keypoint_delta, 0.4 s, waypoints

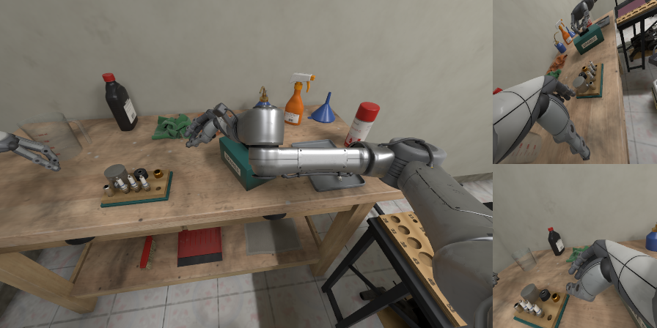R -150 312 443, -80 60 -5, -14 -11 98, 16, tips 16 35 134, 25 68 135, 6 66 135, -11 43 70. L -534 344 331, 0 100 1, -73 1 -68, 104, tips 9 10 133, 25 -112 135, 6 -113 135, -11 -113 131. Base. Head -8 42. Camera 646, 0 67 74, 100 0 0

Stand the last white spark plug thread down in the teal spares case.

R546454557593562466568567468t499498501i500500501m500502501r500500500 L500500500t500500500m500500500 B500500500
